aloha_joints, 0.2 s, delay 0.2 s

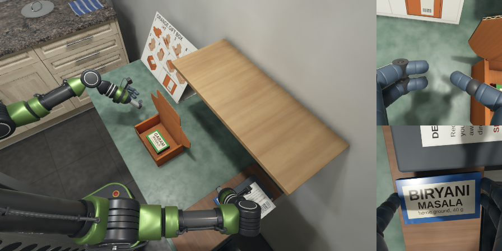R joints 30 26 58 38 -96 55, 587 -419 67, 19 -2 -98, 2 -100 2, 104, tips 0 -60 146, 12 61 147, -12 61 147. L joints 4 -14 108 44 -62 64, 521 188 130, 66 8 -75, 7 -100 -5, 26, tips 0 22 129, 12 -21 130, -12 -21 130. Torso joints 835. Base. Camera 349 -474 925, 30 44 -85, 83 -55 1
[0.072, -0.249, 1.891, 0.770, -1.090, 1.109, 0.21, 0.000, 0.022, 0.129, 0.012, -0.021, 0.130, -0.012, -0.021, 0.130, 0.519, 0.450, 1.006, 0.665, -1.673, 0.954, 0.82, 0.000, -0.060, 0.146, 0.012, 0.061, 0.147, -0.012, 0.061, 0.147, 0.835, 0.000, 0.000, 0.000]

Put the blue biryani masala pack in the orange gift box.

[0.072, -0.249, 1.891, 0.771, -1.091, 1.109, 0.21, 0.000, 0.022, 0.129, 0.012, -0.021, 0.130, -0.012, -0.021, 0.130, 0.502, 0.422, 1.062, 0.671, -1.683, 1.000, 0.70, 0.000, -0.045, 0.147, 0.012, 0.048, 0.148, -0.012, 0.046, 0.148, 0.835, 0.000, 0.000, 0.000]
